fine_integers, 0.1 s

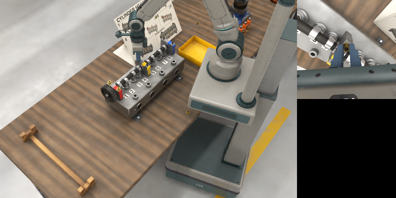R 468 91 203, -1 0 -100, 39 -92 0, 12. Base. Camera 25 1101 1312, 22 -57 -80, -93 -36 0
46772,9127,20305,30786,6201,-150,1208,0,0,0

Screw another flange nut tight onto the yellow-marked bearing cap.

46872,9166,20201,31303,-1565,-127,609,9,1,0
